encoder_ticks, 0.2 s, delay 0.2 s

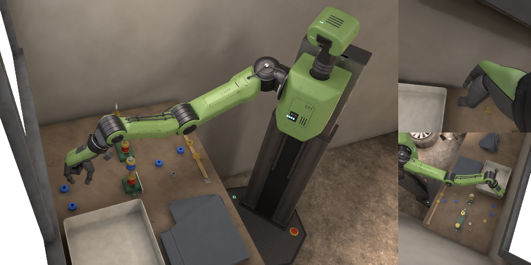R joints 64 28 50 -80 39, 708 -477 1037, 17 12 -98, 56 -83 -1, 16, tips 15 25 124, 15 68 125, 6 44 74, -10 40 66. Torso joints 687. Base. Camera 1207 142 2109, -62 -29 -73, -53 84 11
2781,2362,2612,1139,2488,16,15,25,124,15,68,125,6,44,74,-10,40,66,687,0,0,2048

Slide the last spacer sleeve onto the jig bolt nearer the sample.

2718,2420,2650,1072,2625,16,15,24,124,14,69,125,6,44,75,-10,40,66,687,0,0,2048
